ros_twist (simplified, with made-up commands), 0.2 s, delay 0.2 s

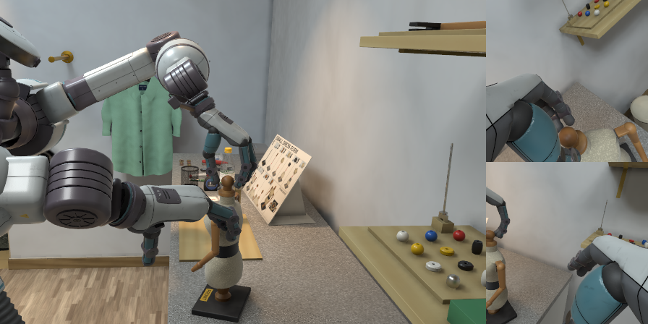R 679 -446 323, 9 52 -85, 88 35 31, 119, tips 21 -14 152, 30 130 154, 6 130 155. L 712 -110 340, -1 0 -100, -100 8 1, 37, tips 21 -30 153, 34 -87 155, 9 -87 155. Base. Camera 804 -1164 660, -5 97 -25, 100 7 5

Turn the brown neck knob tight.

right_twist: {linear: {x: 0.000, y: 0.000, z: 0.000}, angular: {x: 0.00, y: 0.00, z: 0.00}}
right_gripper: {position: 0.119}
right_thumb: {thumb_x: 0.000, thumb_y: 0.000, thumb_z: 0.000}
right_index: {index_x: 0.000, index_y: 0.000, index_z: 0.000}
right_middle: {middle_x: 0.000, middle_y: 0.000, middle_z: 0.000}
left_twist: {linear: {x: 0.002, y: -0.002, z: 0.003}, angular: {x: 0.02, y: 0.00, z: 1.97}}
left_gripper: {position: 0.037}
left_thumb: {thumb_x: 0.000, thumb_y: 0.000, thumb_z: 0.000}
left_index: {index_x: 0.000, index_y: 0.000, index_z: 0.000}
left_middle: {middle_x: 0.000, middle_y: 0.000, middle_z: 0.000}
cmd_vel: {linear: {x: 0.000, y: 0.000}, angular: {z: 0.00}}
